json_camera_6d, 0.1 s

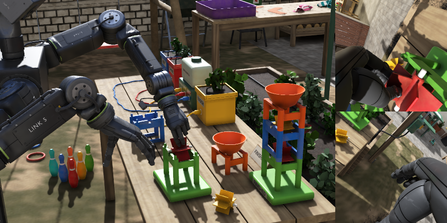R -89 111 1117, 3 94 35, 98 -9 15, 81, tips 13 -10 103, 18 89 104, 3 90 105, -11 90 102, -24 88 86. L 41 96 1558, 35 85 39, -19 -34 92, 0, tips 13 -34 103, 20 -43 105, 5 -43 105, -9 -36 47, -18 -35 42. Base. Camera 795, -4 -94 -35
{"right": {"position": [-0.089, 0.111, 1.117], "rotation": [-0.177, -0.340, 0.924, 0.984, -0.093, 0.154], "gripper": 0.081, "thumb": [0.013, -0.010, 0.103], "index": [0.018, 0.089, 0.104], "middle": [0.003, 0.090, 0.105], "ring": [-0.011, 0.090, 0.102], "little": [-0.024, 0.088, 0.086]}, "left": {"position": [0.041, 0.096, 1.558], "rotation": [-0.917, 0.397, -0.042, -0.190, -0.341, 0.921], "gripper": 0.000, "thumb": [0.013, -0.034, 0.103], "index": [0.020, -0.043, 0.105], "middle": [0.005, -0.043, 0.105], "ring": [-0.009, -0.036, 0.047], "little": [-0.018, -0.035, 0.042]}, "base": [0.000, 0.000, 0.000]}

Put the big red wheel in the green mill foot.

{"right": {"position": [-0.089, 0.111, 1.117], "rotation": [-0.176, -0.339, 0.924, 0.984, -0.093, 0.154], "gripper": 0.081, "thumb": [0.013, -0.010, 0.103], "index": [0.018, 0.089, 0.104], "middle": [0.003, 0.090, 0.105], "ring": [-0.011, 0.090, 0.102], "little": [-0.024, 0.088, 0.086]}, "left": {"position": [0.041, 0.103, 1.561], "rotation": [-0.917, 0.397, -0.042, -0.190, -0.341, 0.921], "gripper": 0.001, "thumb": [0.018, -0.073, 0.077], "index": [0.013, -0.020, 0.091], "middle": [0.002, -0.020, 0.088], "ring": [-0.009, -0.036, 0.047], "little": [-0.018, -0.035, 0.042]}, "base": [0.000, 0.000, 0.000]}
